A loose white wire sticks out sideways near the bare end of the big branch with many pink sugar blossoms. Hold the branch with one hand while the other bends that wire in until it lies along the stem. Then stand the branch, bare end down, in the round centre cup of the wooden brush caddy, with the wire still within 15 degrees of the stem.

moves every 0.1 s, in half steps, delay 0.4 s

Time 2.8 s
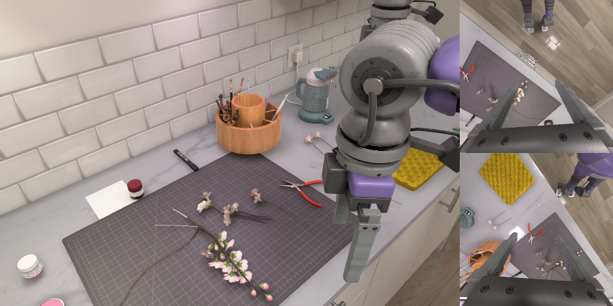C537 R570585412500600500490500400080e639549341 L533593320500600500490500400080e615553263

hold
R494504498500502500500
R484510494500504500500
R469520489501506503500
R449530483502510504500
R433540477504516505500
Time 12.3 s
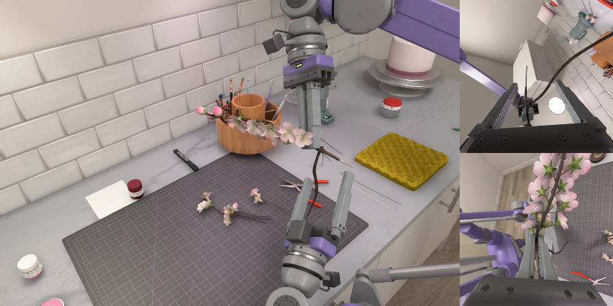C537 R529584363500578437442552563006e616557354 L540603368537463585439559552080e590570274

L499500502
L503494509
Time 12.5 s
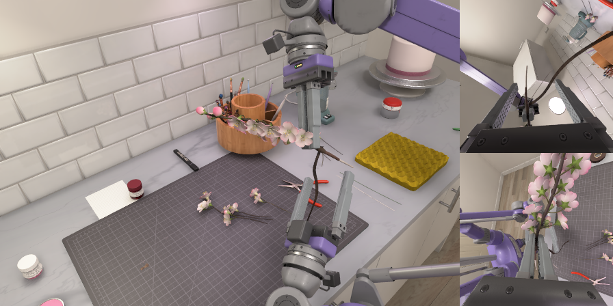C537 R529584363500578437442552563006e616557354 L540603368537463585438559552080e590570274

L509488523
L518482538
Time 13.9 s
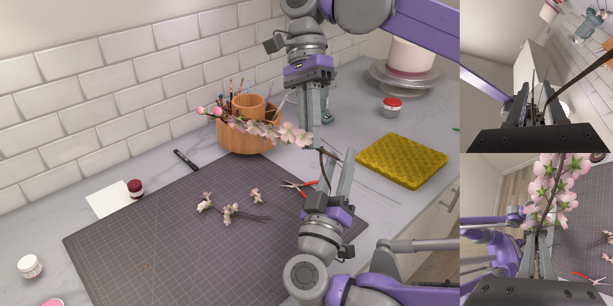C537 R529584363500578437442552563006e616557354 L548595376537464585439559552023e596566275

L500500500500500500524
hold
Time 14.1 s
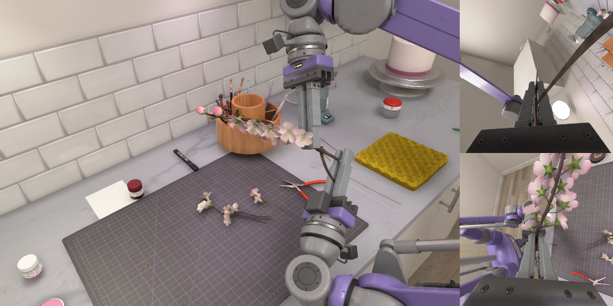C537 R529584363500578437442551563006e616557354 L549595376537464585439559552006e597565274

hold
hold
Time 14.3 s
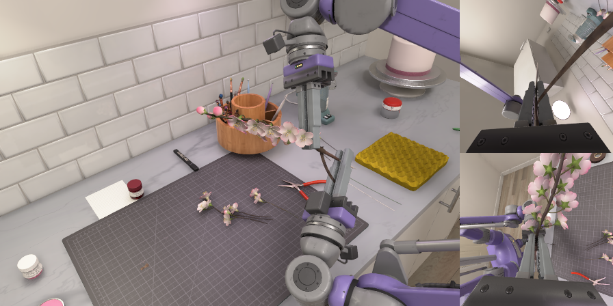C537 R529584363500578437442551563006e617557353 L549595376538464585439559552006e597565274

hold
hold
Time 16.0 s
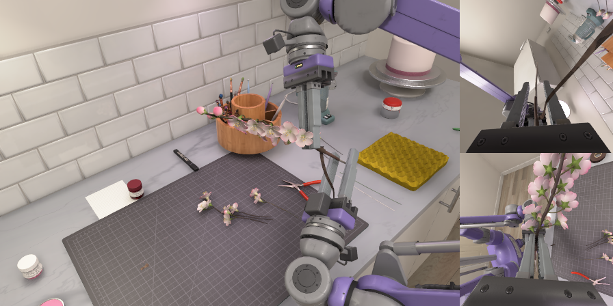C537 R529584363500578437442552563006e616557353 L548595375538464585439559552030e597565274

R489494541503514509500 L505494465
R484492559504518512500 L506492480
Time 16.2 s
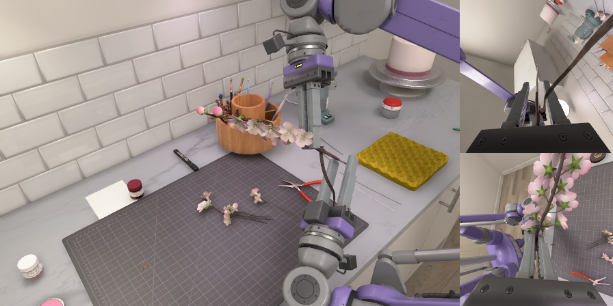C537 R529584363500578437442552563006e616557353 L547596370537464585439560552030e596565273

R482488581506524516500 L506494492
R478486594507528519500
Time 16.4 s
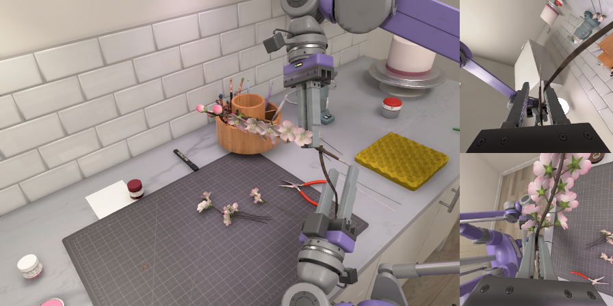C537 R529583365499578437442551564006e617557354 L546597364537464585439559552030e596564271

R478484598508530520500
R475484599508530520500
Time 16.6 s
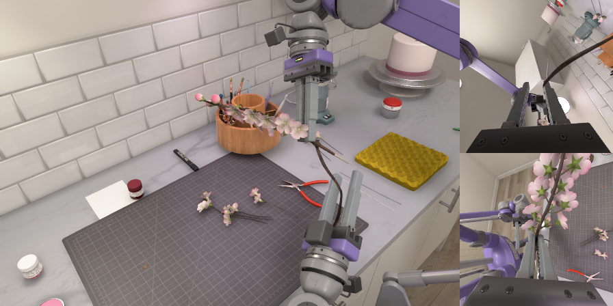C537 R528583369492579439445548568006e617557355 L546596361537464585439559552030e597563269

R476484600508530520500
R476484600507530522500
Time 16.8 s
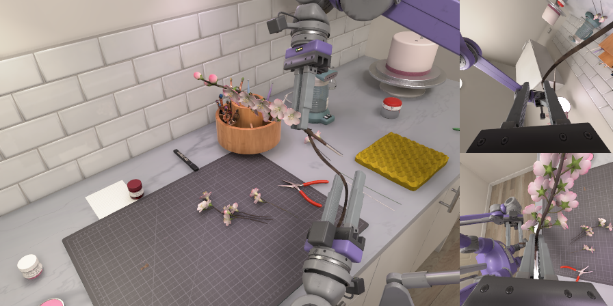C537 R526581379482579441448543574006e617557357 L547596360537464585439559552030e598563268

R476484600507530522500
R478482601508530520500
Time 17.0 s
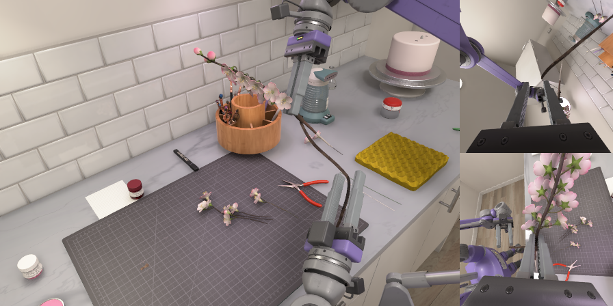C537 R523580389470579446454537580006e617558359 L547596360538464585439559552030e598563268

R477482603508530520500
R477482603508530520500
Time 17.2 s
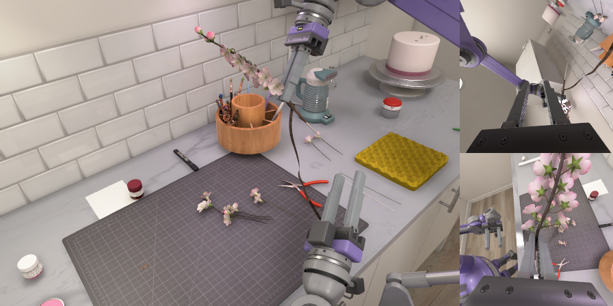C537 R520578400459578452460532586006e617559362 L547596360538464585439559552030e598563268

R477482603507532522500
R480484602509532523500
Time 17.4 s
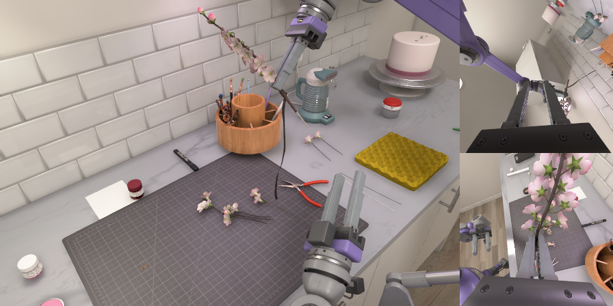C537 R518576410448575459468527591006e617560365 L547596360538464585439559552030e598563268

R480492602510530521500
R480500602508530520500
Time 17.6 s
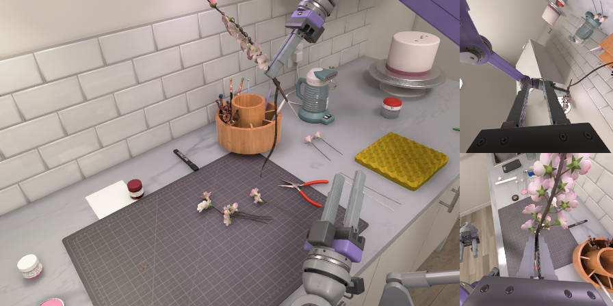C537 R515574421439572467476523594006e617561369 L547596360538464585439559552030e598563268

R479512604507530519500
R479522604508530520500
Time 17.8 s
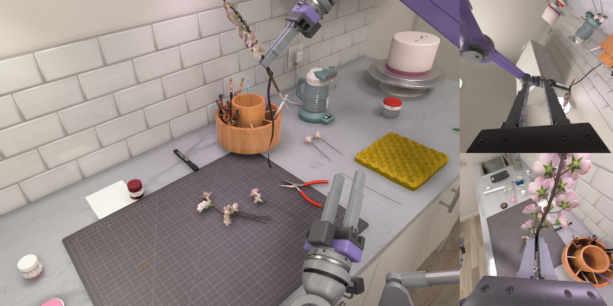C537 R513572432430568477486519597006e616563372 L547596360538464585439559552030e598563268

R479528604508530520500
R480530602508528520500
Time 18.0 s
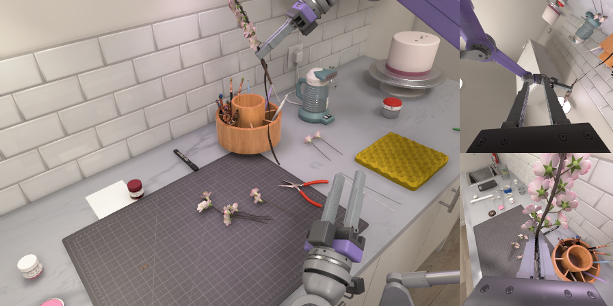C537 R510572443423563487495515599006e617564374 L547596360538464585439559552030e598563268

R484528593508526517500
R485524579507522514500
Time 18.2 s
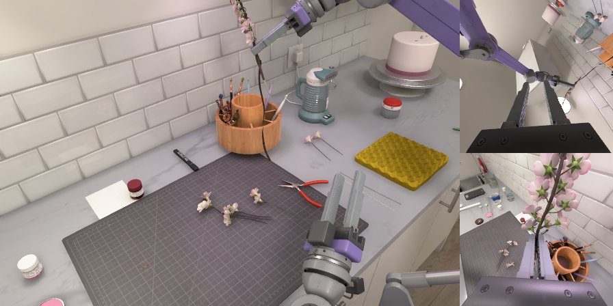C537 R508573454418557497505513599006e617565376 L547596360538464585439559552030e598563268

R489516555505516511500
R494510534503510507500
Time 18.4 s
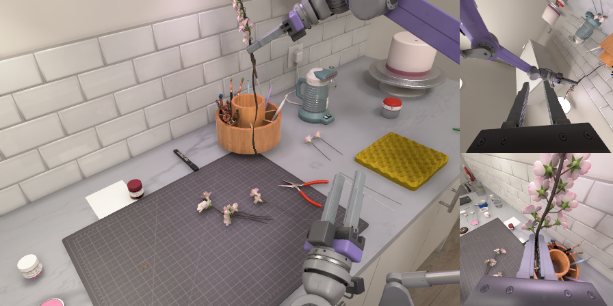C537 R506576465414551507514511598006e616566377 L547596360538464585439559552030e598563268

R499504516501506503500
hold
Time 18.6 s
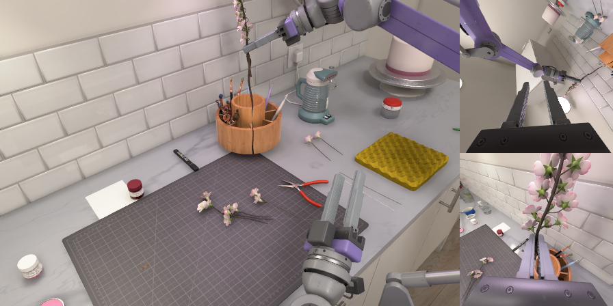C537 R504579475412545516522509597006e616567380 L547596360537464585439559552030e598563268

hold
hold
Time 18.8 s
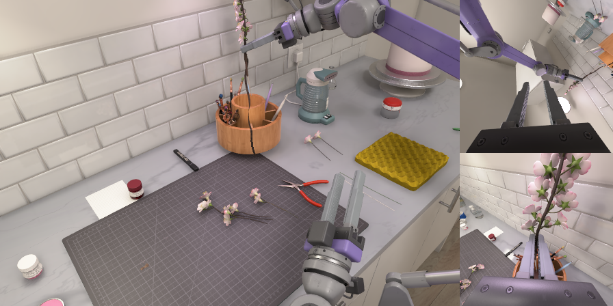C537 R503581480412542521527509596006e615569382 L547596360538464585439559552030e598563268

hold
hold
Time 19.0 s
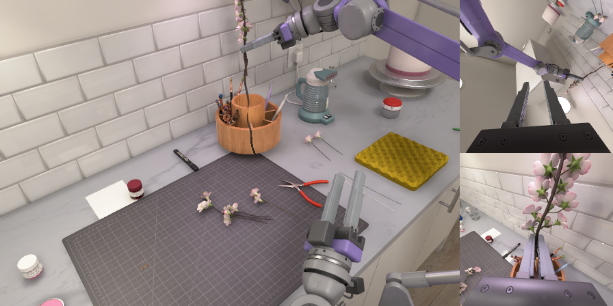C537 R503581482412541523529509595006e615569382 L547596360538464585439559552030e598563268

R498500499
hold
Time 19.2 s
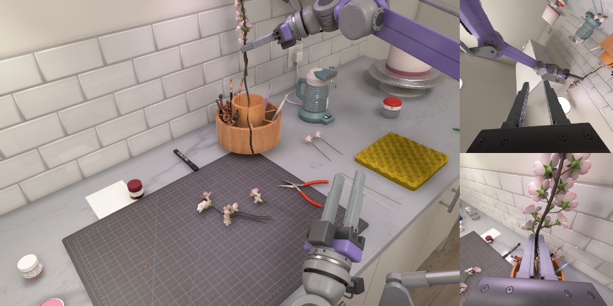C537 R503581481412541523529509595006e615569382 L547596360538464585439559552030e598563268

hold
hold
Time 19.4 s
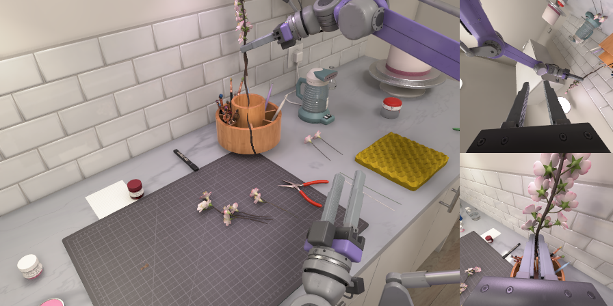C537 R503581481412541523529509595006e615569382 L547596360538464585439559552030e598563268

hold
hold
R500508500498500499500
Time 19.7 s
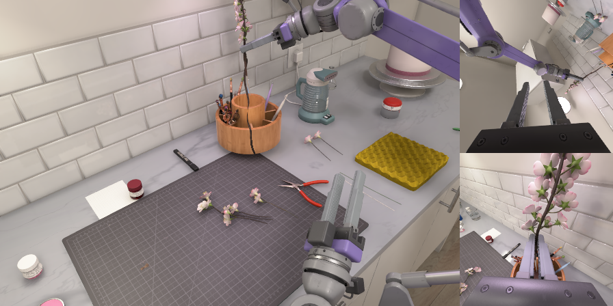C537 R502581481412541522529509595006e615569382 L547596360538464585439559552030e598563268

R497520501498500496500
R494538501496500492500
R493556503493500488500
R492570504491500484500
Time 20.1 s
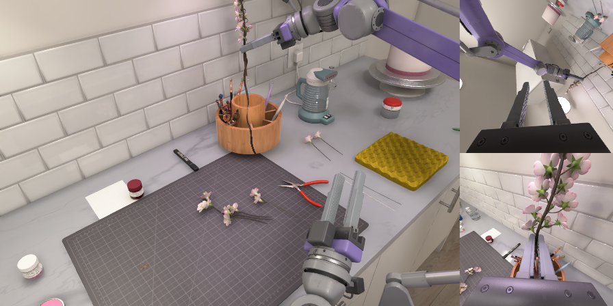C537 R502581481412541522529509595006e615569382 L547596360538464585439559552030e598563268

R491576506489500483500
R491578506489500483500
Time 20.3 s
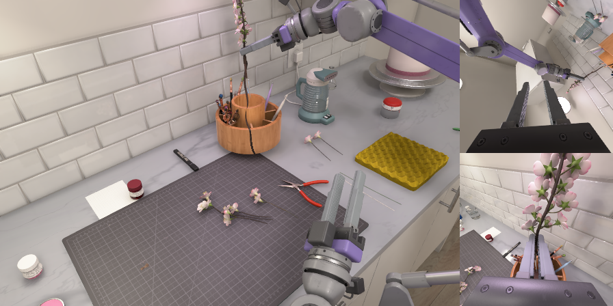C537 R502584481412543522529510595006e614570382 L547596360538464585439559552030e598563268

R492578504489498483500
R493572503491500484500
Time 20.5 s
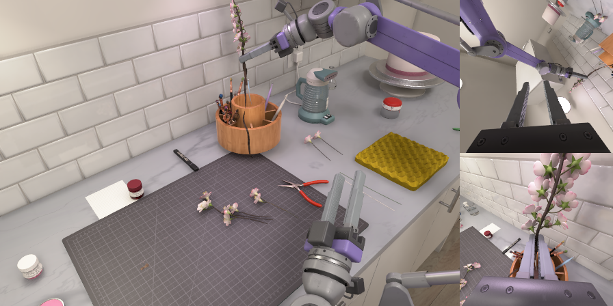C537 R501591482415548521529511595006e613571383 L547596360538464585439559552030e598563268

R495562504493500486500
R496548502493500488500
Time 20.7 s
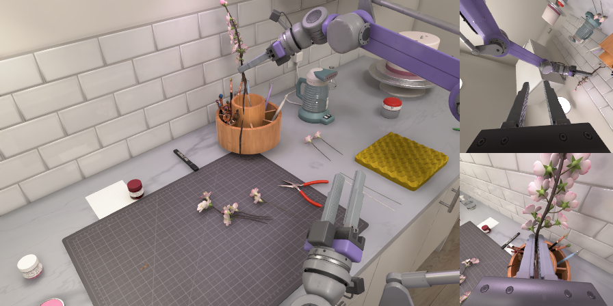C537 R500599482418553519530513595006e611574385 L547596360538464585439559552030e598563268

R497538501494500491500
R497528501496500495500
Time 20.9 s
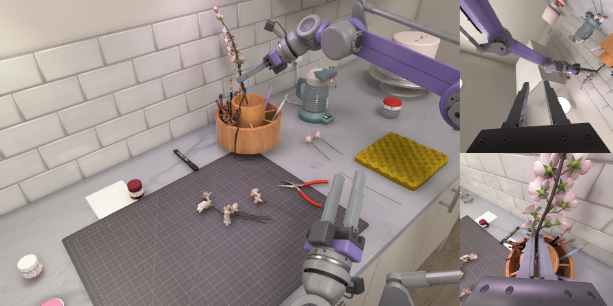C537 R500607483421559516530514594006e609577388 L547596360537464585439559552030e598563268

R497520501498500496500
R499514502498500496500
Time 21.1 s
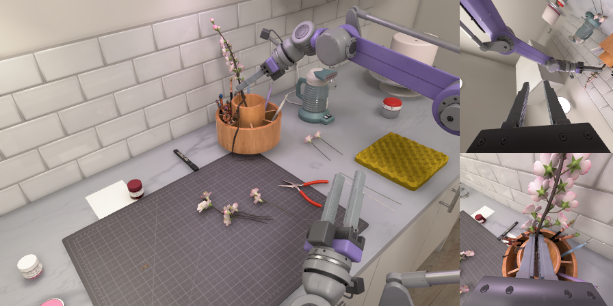C537 R499613483424563515531515594006e608580389 L547596360538464585439559552030e598563268

R500508500
hold
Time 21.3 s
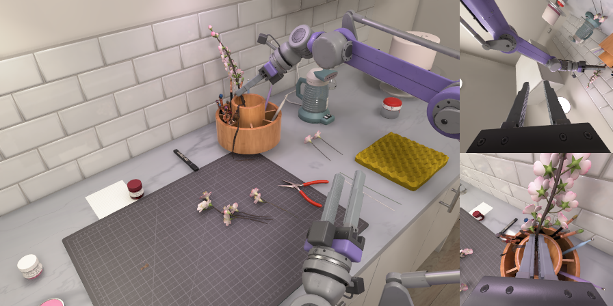C537 R499617483426566514532516593006e607582391 L547596360538464585439559552030e598563268

R500500500
hold
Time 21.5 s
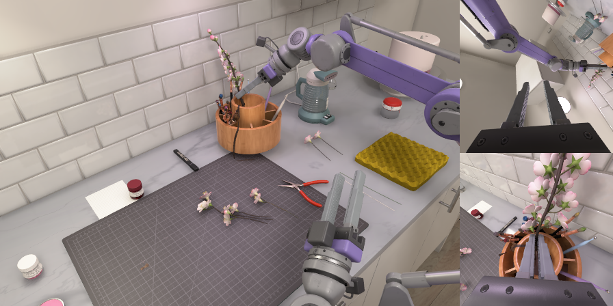C537 R498619483427567513532517593006e606583391 L547596360538464585439559552030e598563268

hold
R500500500500500500518
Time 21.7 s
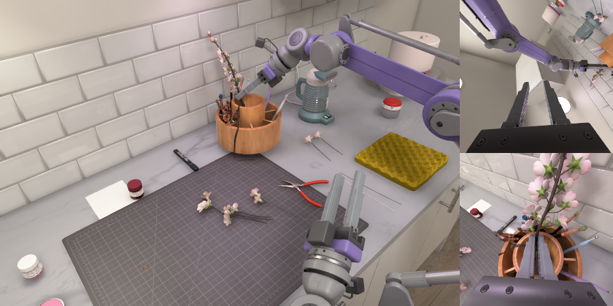C537 R498620483427567513532517593006e606584392 L547596360538464585439559552030e598563268

hold
hold
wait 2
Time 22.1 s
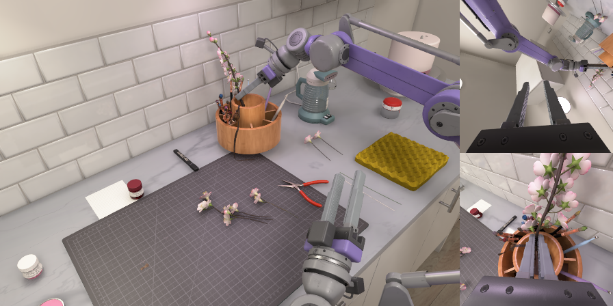C537 R498620483427567513532517593006e606584392 L547596360538464585439559552030e598563268

hold
R504498498
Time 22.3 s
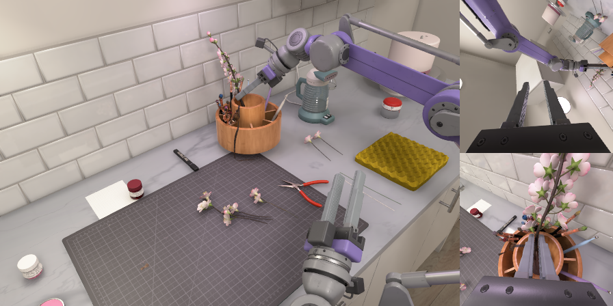C537 R498620483427567513532517593015e606584392 L547596360538464585439559552030e598563268

R512496496
R521492494
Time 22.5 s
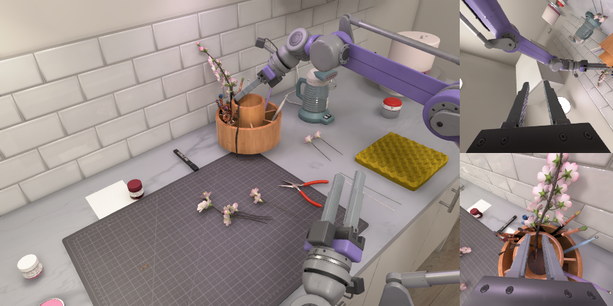C537 R498620483427567513532517593024e606584392 L547596360538464585439559552030e598563268

R530486491
R537474491
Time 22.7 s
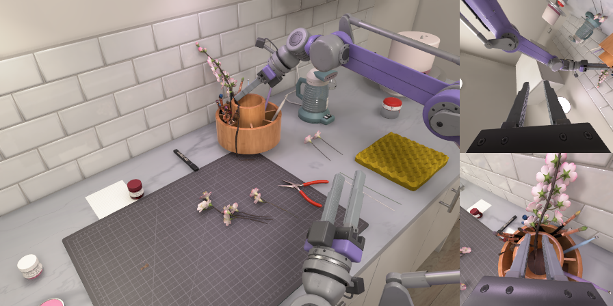C537 R498620483427567513532517593024e606584392 L547596360538464585439559552030e598563268

R543460493
R545444494
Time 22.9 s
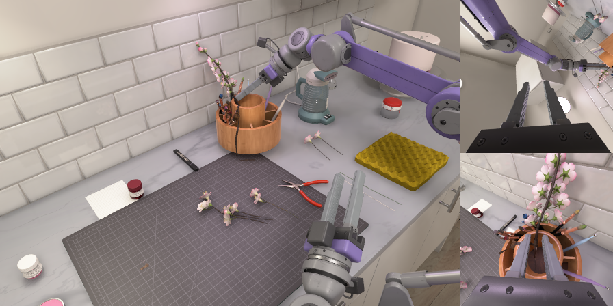C537 R500619483427567513532517593024e606583391 L547596360538464585439559552030e598563268

R544430496
R541420496
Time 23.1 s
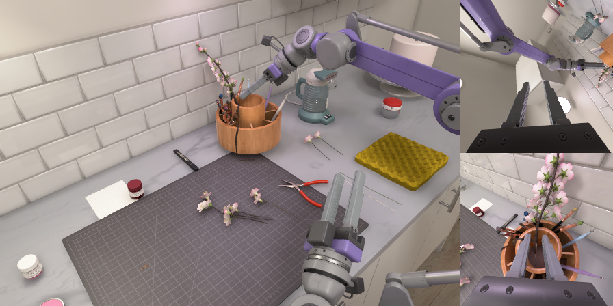C537 R503617482427567513532517593024e608579389 L547596360538464585439559552030e598563268

R537412496
R532418495
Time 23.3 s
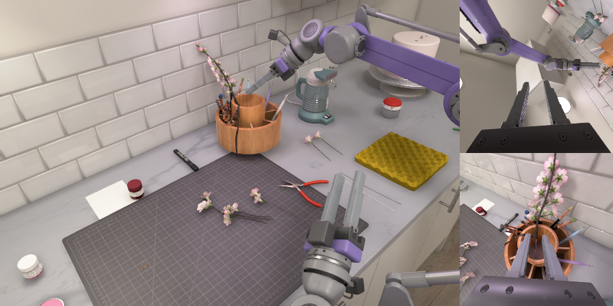C537 R508612481427567513532517593024e611576387 L547596360538464585439559552030e598563268

R525434495
R514456497
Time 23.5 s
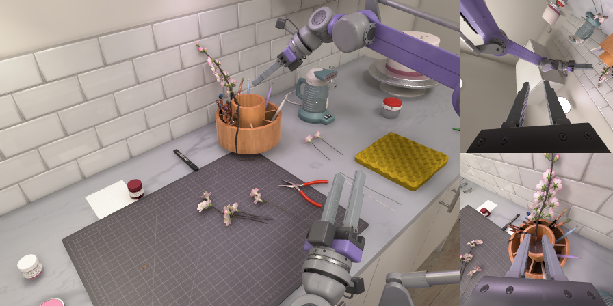C537 R513604481427567513532517593024e613573386 L547596360538464585439559552030e598563268

R506480499
hold
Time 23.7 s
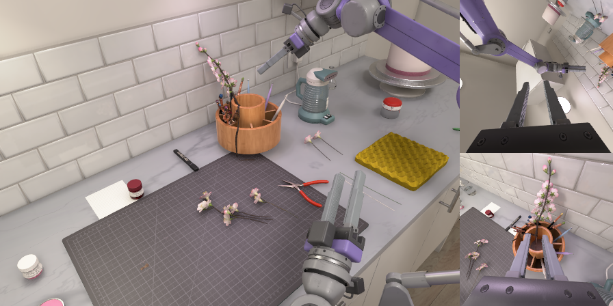C537 R517595480427567513532517593024e615572386 L547596360538464585439559552030e598563268

hold
hold
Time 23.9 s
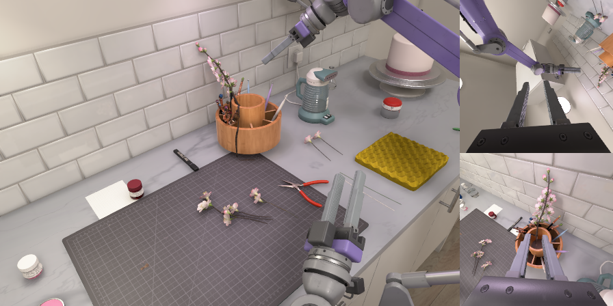C537 R519589480427567513532517593024e616572386 L547596360538464585439559552030e598563268

hold
hold
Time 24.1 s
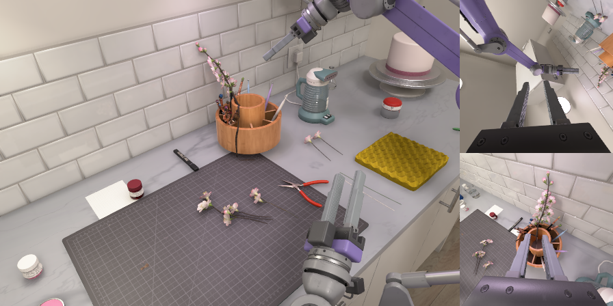C537 R520587480427567513532517593024e616573387 L547596360538464585439559552030e598563268

hold
hold
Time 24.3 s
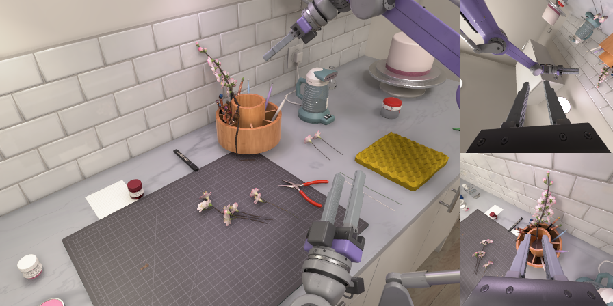C537 R520587480427567513532517593024e616572387 L547596360538464585439559552030e598563268

hold
hold
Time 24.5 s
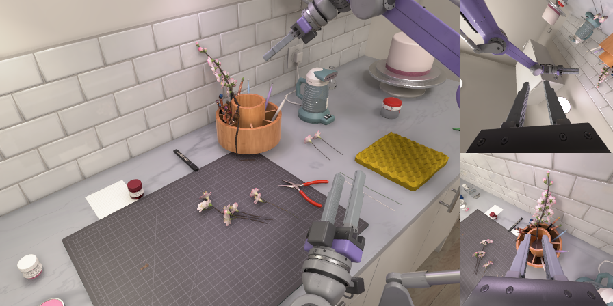C537 R520587480427567513532517593024e616572387 L547596360538464585439559552030e598563268

hold
hold
